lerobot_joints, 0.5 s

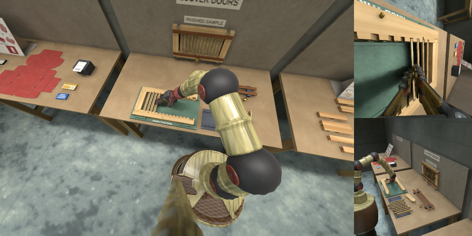R joints -28 12 58 79 83 40 -44, 492 443 39, -1 71 -70, 0 70 71, 6. Torso joints 267. Base. Head 11 66. Camera 36 207 846, 40 7 -91, 19 -98 0
{"j1.pos": -27.8, "j2.pos": 11.6, "j3.pos": 57.9, "j4.pos": 79.2, "j5.pos": 82.6, "j6.pos": 39.6, "j7.pos": -43.8, "grip.pos": 5, "t1.pos": 266.6, "forward.pos": 0.0, "left.pos": 0.0, "turn_left.pos": 0.0, "pan.pos": 10.7, "tilt.pos": 65.9}

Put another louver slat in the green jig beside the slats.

{"j1.pos": -27.3, "j2.pos": 10.8, "j3.pos": 57.8, "j4.pos": 79.9, "j5.pos": 82.1, "j6.pos": 39.9, "j7.pos": -43.7, "grip.pos": 10, "t1.pos": 266.6, "forward.pos": 0.0, "left.pos": 0.0, "turn_left.pos": 0.0, "pan.pos": 10.7, "tilt.pos": 65.9}
